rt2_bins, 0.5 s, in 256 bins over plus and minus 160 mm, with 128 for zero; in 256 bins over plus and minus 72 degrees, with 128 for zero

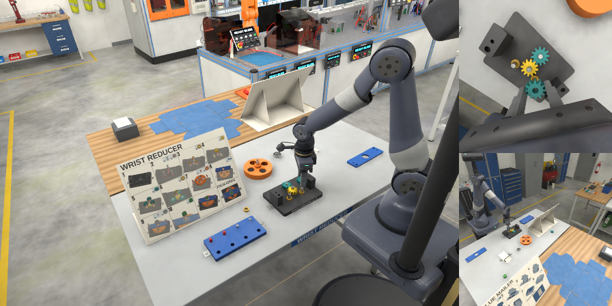R 373 157 83, 0 -1 -100, 86 -52 0, 39. Base. Camera -291 804 834, 74 -38 -56, -51 -86 -8

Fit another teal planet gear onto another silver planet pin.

0 126 129 127 128 128 130 188 128 128 128
